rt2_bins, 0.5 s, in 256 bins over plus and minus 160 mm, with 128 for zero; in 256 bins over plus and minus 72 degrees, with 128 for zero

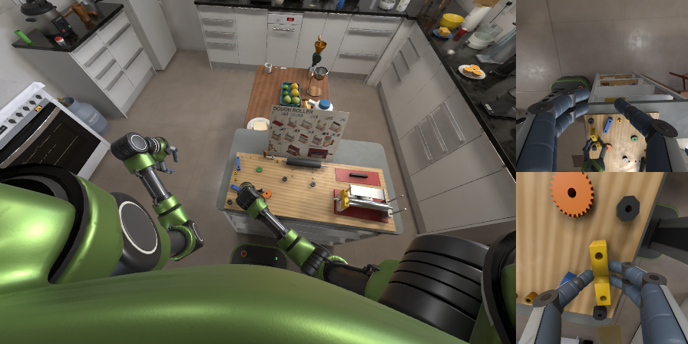R 385 101 950, 1 0 -100, -95 -30 -1, 19, tips 0 -19 145, 12 17 147, -12 17 147. L 433 440 1161, 0 0 -100, 99 -14 0, 35, tips 0 26 145, 12 -26 146, -12 -26 146. Base. Head 8 62. Camera 97 11 1825, 47 6 -88, 13 -99 0

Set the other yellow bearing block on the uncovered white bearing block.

0 129 123 145 129 128 122 254 128 138 124 128 121 125 128 121 125 128 128 128 128 128 128 184 128 128 128 128 128 128 128 128 128 128 128 128 128 128
